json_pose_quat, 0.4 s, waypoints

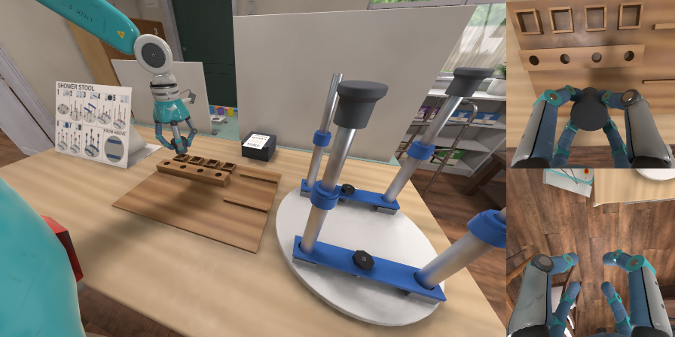R 302 -400 1181, 1 0 -100, 87 -49 1, 46, tips 0 -30 123, 29 0 123, 0 29 123, -29 0 123. L 357 485 940, 0 2 -100, 88 -47 -1, 27, tips 0 20 123, 21 0 123, 0 -21 123, -20 0 123. Base. Head 38 36. Camera 145 54 1170, 64 50 -59, 62 -79 0
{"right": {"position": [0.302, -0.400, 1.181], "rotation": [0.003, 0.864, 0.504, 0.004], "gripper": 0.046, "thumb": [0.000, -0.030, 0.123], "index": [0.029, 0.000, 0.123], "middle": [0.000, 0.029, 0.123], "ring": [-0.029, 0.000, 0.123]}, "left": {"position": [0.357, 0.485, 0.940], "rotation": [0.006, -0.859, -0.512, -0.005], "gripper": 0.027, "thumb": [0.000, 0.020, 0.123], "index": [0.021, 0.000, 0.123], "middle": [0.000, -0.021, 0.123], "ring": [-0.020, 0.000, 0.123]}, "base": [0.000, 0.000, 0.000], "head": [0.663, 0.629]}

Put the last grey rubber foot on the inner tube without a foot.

{"right": {"position": [0.301, -0.400, 1.181], "index": [0.030, 0.000, 0.123], "middle": [0.000, 0.030, 0.123], "ring": [-0.030, 0.000, 0.123]}, "left": {"position": [0.416, 0.378, 1.023], "rotation": [0.003, -0.874, -0.485, -0.003], "gripper": 0.014, "thumb": [0.000, 0.014, 0.120], "index": [0.011, 0.000, 0.119], "middle": [0.000, -0.011, 0.119], "ring": [-0.011, 0.000, 0.119]}}
